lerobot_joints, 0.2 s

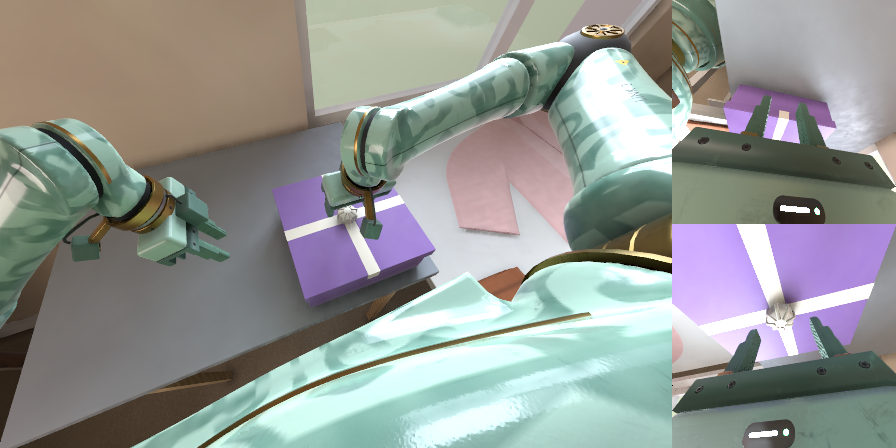R joints 98 48 -98 141 100 -105 132, 380 -168 162, 30 -1 -95, 8 100 1, 70. L joints 65 32 -55 124 124 -129 33, 388 82 180, -1 -26 -96, 100 -7 1, 36. Torso joints 312. Base. Head -25 58. Camera 139 -29 533, 48 -22 -85, -42 -91 0
{"right_j1.pos": 98.3, "right_j2.pos": 47.8, "right_j3.pos": -97.7, "right_j4.pos": 140.5, "right_j5.pos": 99.7, "right_j6.pos": -105.2, "right_j7.pos": 132.0, "right_grip.pos": 63, "left_j1.pos": 65.3, "left_j2.pos": 31.8, "left_j3.pos": -54.6, "left_j4.pos": 123.6, "left_j5.pos": 123.9, "left_j6.pos": -128.9, "left_j7.pos": 32.7, "left_grip.pos": 33, "t1.pos": 311.7, "forward.pos": 0.0, "left.pos": 0.0, "turn_left.pos": 0.0, "pan.pos": -24.9, "tilt.pos": 57.9}

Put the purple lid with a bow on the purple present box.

{"right_j1.pos": 102.8, "right_j2.pos": 51.9, "right_j3.pos": -94.6, "right_j4.pos": 139.8, "right_j5.pos": 109.0, "right_j6.pos": -105.1, "right_j7.pos": 122.8, "right_grip.pos": 63, "left_j1.pos": 65.3, "left_j2.pos": 31.7, "left_j3.pos": -54.7, "left_j4.pos": 123.6, "left_j5.pos": 123.9, "left_j6.pos": -129.0, "left_j7.pos": 32.8, "left_grip.pos": 33, "t1.pos": 311.7, "forward.pos": 0.0, "left.pos": 0.1, "turn_left.pos": 0.0, "pan.pos": -24.9, "tilt.pos": 57.9}
